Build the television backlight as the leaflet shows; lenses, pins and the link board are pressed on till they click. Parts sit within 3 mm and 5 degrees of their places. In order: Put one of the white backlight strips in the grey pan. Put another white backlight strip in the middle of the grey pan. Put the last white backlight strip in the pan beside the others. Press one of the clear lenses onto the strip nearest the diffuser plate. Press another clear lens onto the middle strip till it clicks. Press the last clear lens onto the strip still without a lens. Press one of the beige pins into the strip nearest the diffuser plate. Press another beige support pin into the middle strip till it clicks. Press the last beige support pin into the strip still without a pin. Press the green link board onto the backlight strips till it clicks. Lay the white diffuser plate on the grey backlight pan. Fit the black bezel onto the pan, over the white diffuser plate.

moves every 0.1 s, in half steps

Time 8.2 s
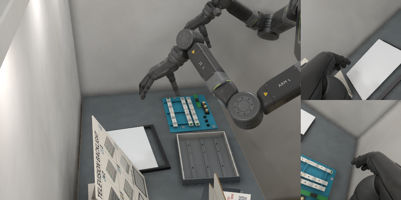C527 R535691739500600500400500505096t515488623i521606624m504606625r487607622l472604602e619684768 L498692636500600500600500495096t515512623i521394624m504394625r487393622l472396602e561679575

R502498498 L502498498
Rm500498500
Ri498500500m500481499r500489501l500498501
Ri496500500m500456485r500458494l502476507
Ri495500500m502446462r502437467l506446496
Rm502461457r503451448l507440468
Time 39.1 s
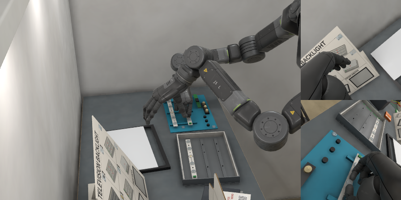C527 R524752703500600503510503401003t518533607i518557608m506544568r490540560l479541554e593693730 L502693596500600500600500509096t515512623i521394624m504394625r487393622l472396602e573679545

R502478498t500504497m500500497r500501497l500500498
R502476498
R502464496m500500497r500501498l500500498
R505444490
R507434464500502500500m500501498r500501498l500501498
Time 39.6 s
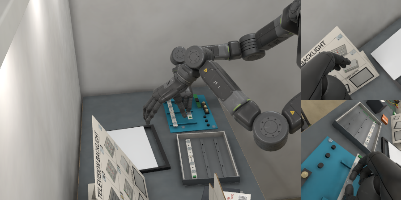C527 R524744701500600503510503401003t518533607i518557608m506544564r490541557l479541552e594692732 L502693596500600500600500509096t515512623i521394624m504394625r487393622l472396602e573679545

R512438425
R518456389500502500500
R520476369500502500500m500501499r499502499
R520490365
R520496363498504500500
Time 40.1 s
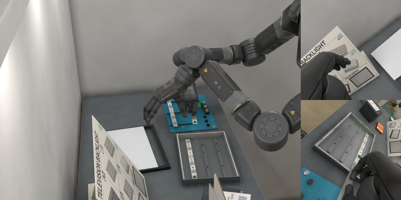C527 R528737674500600504508504400004t518533607i518557608m506545563r490543555l478542551e593695727 L502693596500600500600500509096t515512623i521394624m504394625r487393622l472396602e573679545

R520496365
R520498365
R520496365500502502500e479532426
R522498363
R522500365500504500500
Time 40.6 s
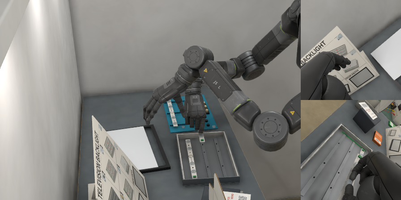C527 R533737641500600503506503400004t518533607i518557608m506545563r490543555l478542551e588703711 L502693596500600500600500509096t515512623i521394624m504394625r487393622l472396602e573679545

R520504367
R519516379
R516532395500502502500
R513546427
R507552462
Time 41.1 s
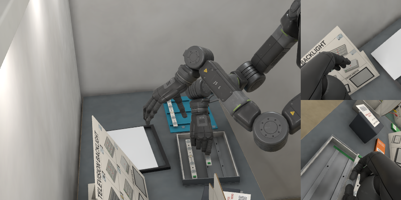C527 R536744617500600504504504400004t518533607i518557608m506545563r490543555l478542551e585707693 L502693596500600500600500509096t515512623i521394624m504394625r487393622l472396602e573679545

R503542490
R502522500
hold
hold
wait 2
R502498502
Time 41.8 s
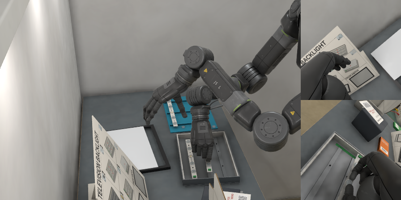C527 R536748616500600503504503400004t518533607i518557608m506545563r490543555l478542551e587708692 L502693596500600500600500509096t515512623i521394624m504394625r487393622l472396602e573679545

hold
R500498502
R500498502
hold
hold
R502504500500498500500
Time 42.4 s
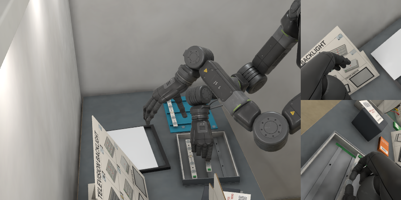C527 R536748617500600503504503400004t518533607i518557608m506545563r490543555l478542551e587708692 L502693596500600500600500509096t515512623i521394624m504394625r487393622l472396602e573679545

R502510500500496500500t498504497
R502514498500494500500
R500512498
R500510498500496500500
R500508500500496500500t500502497i501495497
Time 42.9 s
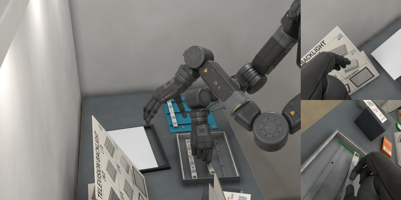C527 R536751616500600503507503400003t516533607i518557608m506545563r490543555l478542551e586708691 L502693596500600500600500509096t515512623i521394624m504394625r487393622l472396602e573679545

R502506500t501500498i501497498m500499501r500499501l500500501
Ri501496498m500499502r500499502l501499502
R502498500m500499503r500499503
Rl501499502
hold
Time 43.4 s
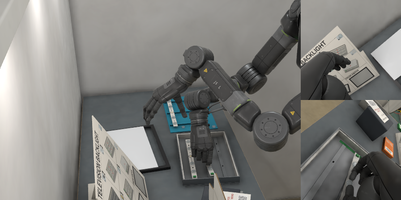C527 R536752616500600503509503400004t517532606i519557608m506544566r490542559l479540553e586708691 L502693596500600500600500509096t515512623i521394624m504394625r487393622l472396602e573679545

R502498500500502500500
R502498500500506500500
R502498500498510500500
R502496500498512500500
R502498500498512500500
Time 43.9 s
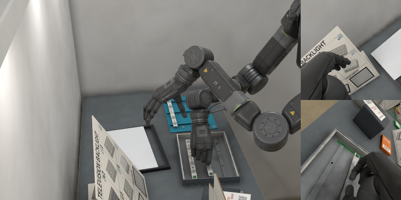C527 R536752616500600502502502400004t517532606i519557608m506544566r490542559l479540553e587709692 L502693596500600500600500509096t515512623i521394624m504394625r487393622l472396602e573679545

R500498500500510502500
R500498502500508502500
hold
hold
hold
R502502498500498500500
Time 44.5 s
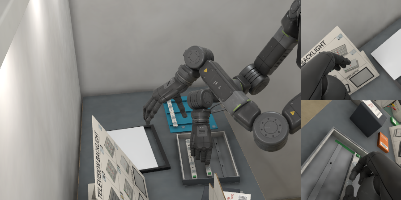C527 R536752616500600502498502400004t517532606i519557608m506544566r490542559l479540553e589709692 L502693596500600500600500509096t515512623i521394624m504394625r487393622l472396602e573679545

R504506498
R504506498
R502506500
R502504500
R502504500
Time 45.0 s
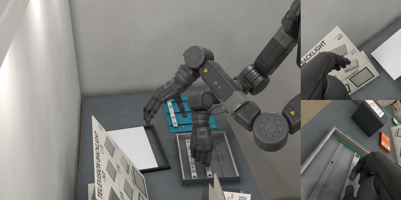C527 R536754616500600502498502400004t517532606i519557608m506544566r490542559l479540553e589710692 L502693596500600500600500509096t515512623i521394624m504394625r487393622l472396602e573679545

hold
hold
R502500500i500498499m500500501
Rt500501500i500499500
Rt500499500i500501500m500500499
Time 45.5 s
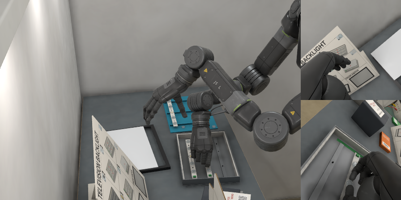C527 R536754616500600502498502400004t517532607i519557608m506544566r490542559l479540553e589710692 L502693596500600500600500509096t515512623i521394624m504394625r487393622l472396602e573679545

Rt500498500i500502500m500500499
Rt500497500i500503500
R502498500t500497500i500503500
Rt500496500i499507501m500500502r500500501l500500501
Rt500499500i498509501m500499505r500498503l500499503
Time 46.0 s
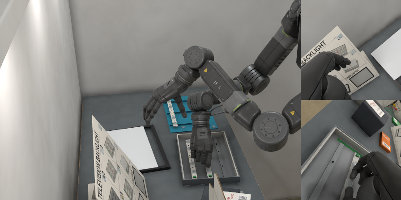C527 R536754616500600502498502400010t517527606i519560607m506544566r490542559l479540554e589710692 L502693596500600500600500509096t515512623i521394624m504394625r487393622l472396602e573679545

Rt500501500i498509501m500500506r500499505l500499504
Ri499507501m500500505r500499505l501499504
Ri499505501m500500504r500500502l500500502
Rr500500502l500500502
Ri499503502
